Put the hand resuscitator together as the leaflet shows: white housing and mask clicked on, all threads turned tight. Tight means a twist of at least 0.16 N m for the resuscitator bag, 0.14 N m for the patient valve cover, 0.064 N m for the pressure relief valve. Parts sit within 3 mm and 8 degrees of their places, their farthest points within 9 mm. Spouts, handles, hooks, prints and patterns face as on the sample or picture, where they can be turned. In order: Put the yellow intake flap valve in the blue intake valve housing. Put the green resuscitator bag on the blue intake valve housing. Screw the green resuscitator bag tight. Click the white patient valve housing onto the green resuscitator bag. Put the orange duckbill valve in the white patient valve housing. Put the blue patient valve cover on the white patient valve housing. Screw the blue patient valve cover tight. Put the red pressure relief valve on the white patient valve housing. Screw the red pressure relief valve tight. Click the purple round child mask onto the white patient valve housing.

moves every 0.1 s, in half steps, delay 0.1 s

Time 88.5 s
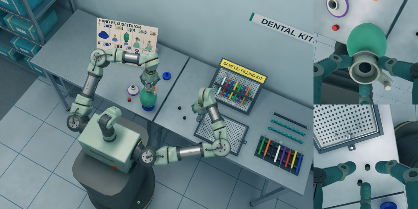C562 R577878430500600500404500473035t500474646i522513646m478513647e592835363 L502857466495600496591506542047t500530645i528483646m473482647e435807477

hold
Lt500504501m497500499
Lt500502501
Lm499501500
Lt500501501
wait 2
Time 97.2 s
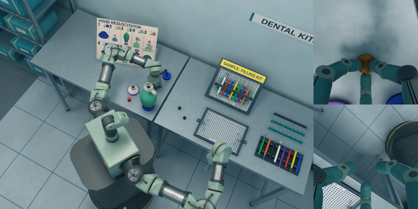C562 R589878355500600500404500529035t500474646i522513646m478513647e566835290 L511914499500600500591500459014t500514647i514492647m488493647e443844515

Lt500501500i496503500m501501500
Lt500498499i497502499m503502499
Lt500494497i493504496m509505495
Lt500491496i491505494m511506493
hold
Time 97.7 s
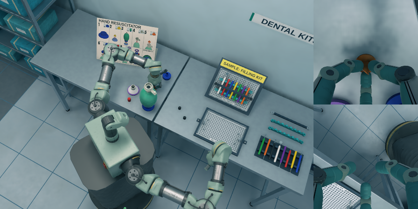C562 R589878355500600500404500529035t500474646i522513646m478513647e566835290 L511914499500600500591500459009t500513647i511494647m490495647e443844515

hold
L498494500m509505495
L498488500
L500472498
L502454496
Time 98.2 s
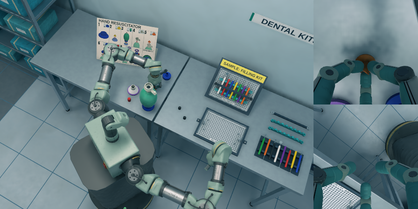C562 R589878355500600500404500529035t500474646i522513646m478513647e566835290 L511914500500600500591500459007t500512646i510494646m490495646e443844515

L507426491
L512404484
L520382478
L525370471
L530362466
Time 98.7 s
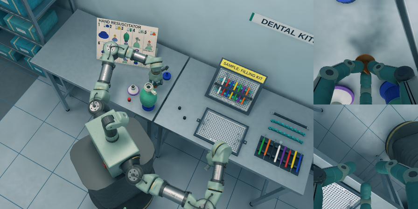C562 R589878355500600500404500529035t500474646i522513646m478513647e566835290 L513901498500600500591500459007t500512646i510494646m490495646e444837514

L532358464
L532358464
L532356464
L532358464
L532358464m509506495
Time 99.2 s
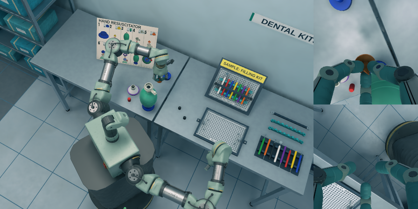C562 R589878355500600500404500529035t500474646i522513646m478513647e566835290 L519875492500600500591500459007t500512646i510494646m490495646e451822508

L530360464500498500500
L528366461500492500500
L518382448500474500500
L509406435500454500500
L494436414500424500500
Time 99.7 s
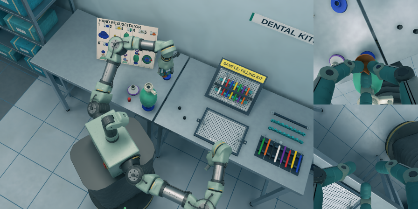C562 R589878355500600500404500529035t500474646i522513646m478513647e566835290 L525849485500600500593500463007t500512646i510494646m490495646e458806498

L480462400500400500500
L468484395500386500500
L454494401500386500500t500491495i491505495m510507493
L435504425500402500500t500490495i490506494m512508493
L416510451498424500500t500489494i489506493m513509491
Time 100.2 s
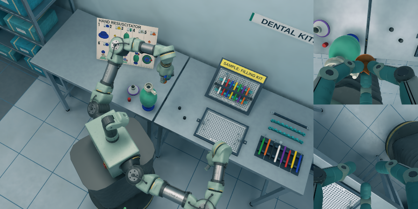C562 R589878355500600500404500529035t500474646i522513646m478513647e566835290 L522841467500600501598500521007t500512646i510494646m490495646e460802493

L401514483498452500500m513509492
L398516504498474500500t500491495i491505495m511507493
L413514514t500493497i494504497m509506495
L435510514
L461506509
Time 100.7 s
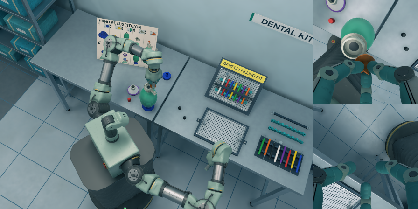C562 R589878355500600500404500529035t500474646i522513646m478513647e566835290 L506844462500600500585500553007t500511646i510494646m490495646e450806499

hold
hold
hold
hold
hold
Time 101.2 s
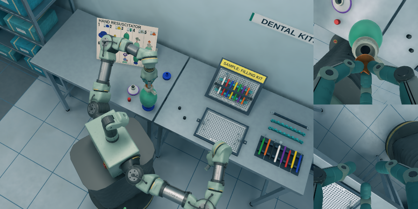C562 R589878355500600500404500529035t500474646i522513646m478513647e566835290 L501845463500600500585500553007t500512646i510494646m490495646e447807501

hold
L496498500
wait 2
L497504508500502500500
L498510514500504498500
L498518518
L498522514500504498500
L497526510
